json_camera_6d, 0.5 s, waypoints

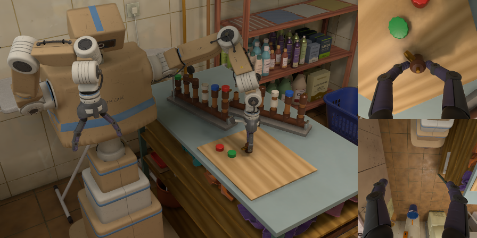R -257 66 1246, 3 85 53, 87 -29 40, 126, tips 0 -74 146, 0 74 147. L 297 114 1659, 3 85 53, 7 -53 84, 31, tips 0 25 146, 0 -23 147. Base. Camera 1826, -4 -85 -53
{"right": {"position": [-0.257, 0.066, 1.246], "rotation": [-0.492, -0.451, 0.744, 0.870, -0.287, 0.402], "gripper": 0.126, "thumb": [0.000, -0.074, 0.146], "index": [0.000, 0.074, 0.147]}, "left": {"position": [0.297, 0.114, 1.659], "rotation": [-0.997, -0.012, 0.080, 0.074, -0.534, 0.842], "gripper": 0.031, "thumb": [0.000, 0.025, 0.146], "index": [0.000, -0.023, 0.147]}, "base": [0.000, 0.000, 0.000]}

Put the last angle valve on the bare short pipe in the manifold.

{"right": {"position": [-0.257, 0.066, 1.246], "rotation": [-0.492, -0.452, 0.744, 0.870, -0.287, 0.401], "gripper": 0.126, "thumb": [0.000, -0.074, 0.146], "index": [0.000, 0.074, 0.147]}, "left": {"position": [0.297, 0.114, 1.659], "rotation": [-0.997, -0.012, 0.080, 0.074, -0.534, 0.842], "gripper": 0.012, "thumb": [0.000, 0.000, 0.137], "index": [0.000, 0.010, 0.131]}, "base": [0.000, 0.000, 0.000]}
